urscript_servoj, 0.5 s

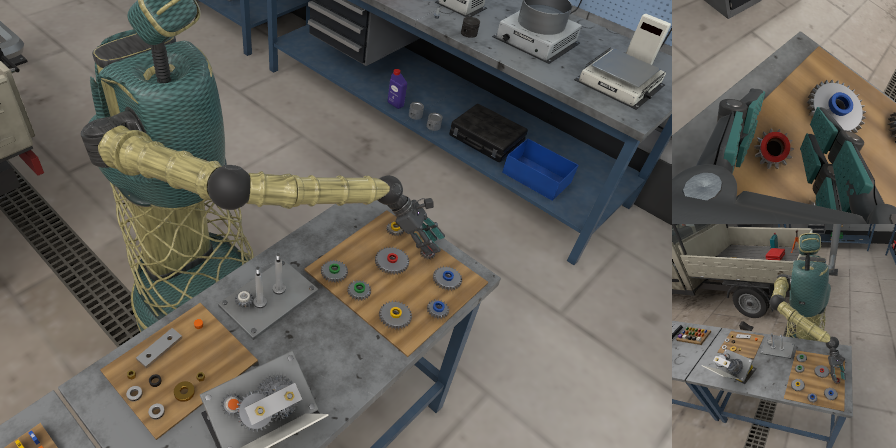R joints 104 -11 67 70 -111 -45 68, 858 427 70, 60 37 -71, 52 -86 0, 50. Torso joints 573. Base. Camera 1598 -658 1455, -51 47 -72, 64 77 5
servoj([1.8187, -0.1849, 1.1733, 1.2292, -1.9317, -0.7795, 1.1821])
rq_move(141)
set_torso([0.573])
set_base([0.000, 0.000, 0.0000])

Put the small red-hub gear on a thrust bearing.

servoj([1.8072, -0.1877, 1.1562, 1.2311, -1.9503, -0.7668, 1.2030])
set_base([0.000, 0.000, -0.0002])
